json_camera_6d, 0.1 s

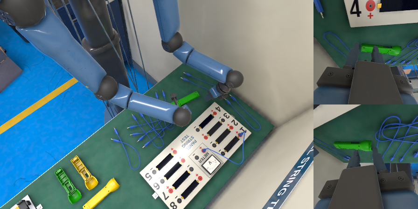R 113 40 992, 6 -4 100, -85 51 7, 34. L 282 -40 1032, -20 30 93, -86 40 -31, 34. Base. Camera 1011, -1 -44 -90
{"right": {"position": [0.113, 0.040, 0.992], "rotation": [0.515, 0.857, -0.001, -0.855, 0.514, 0.074], "gripper": 0.034}, "left": {"position": [0.282, -0.040, 1.032], "rotation": [0.468, 0.866, -0.175, -0.861, 0.402, -0.311], "gripper": 0.034}, "base": [0.000, 0.000, 0.000]}

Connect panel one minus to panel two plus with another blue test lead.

{"right": {"position": [0.113, 0.041, 0.992], "rotation": [0.515, 0.857, -0.001, -0.855, 0.514, 0.074], "gripper": 0.034}, "left": {"position": [0.282, -0.040, 1.031], "rotation": [0.468, 0.866, -0.175, -0.861, 0.402, -0.311], "gripper": 0.034}, "base": [-0.001, -0.017, 0.026]}
